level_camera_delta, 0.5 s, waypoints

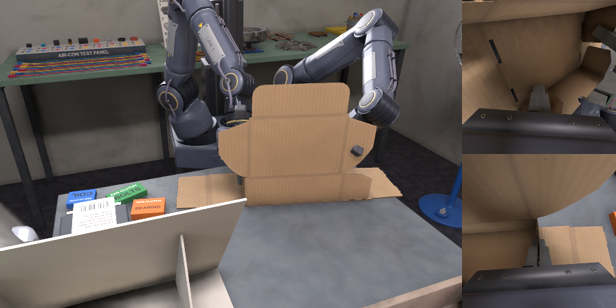R 24 451 719, 4 84 -54, -100 -1 -10, 2. L 196 473 805, -60 79 14, -76 -62 19, 0. Base. Camera 495, 0 47 88, 100 1 0

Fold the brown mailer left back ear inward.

R499516504504498506498 L589494467501465512501 B500500500
